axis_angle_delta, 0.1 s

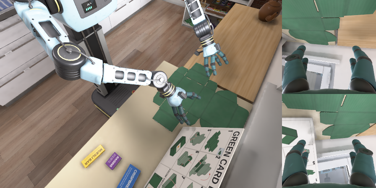R 699 -64 865, 72 21 -66, -16 98 14, 112, tips 19 -66 131, 19 66 131, -19 66 131, -19 -66 131. L 698 240 865, 73 -20 -66, 15 98 -14, 112, tips 19 66 131, 19 -66 131, -19 -66 131, -19 66 131. Base. Camera 718 -396 1443, -36 39 -85, 78 62 -5

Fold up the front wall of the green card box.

right position: 0.0 0.1 -2.3; thumb: 0.0 0.0 0.0; index: 0.0 0.0 0.0; middle: 0.0 0.0 0.0; ring: 0.0 0.0 0.0
left position: 0.0 0.0 -2.4
base: 0.0 0.0 0.0
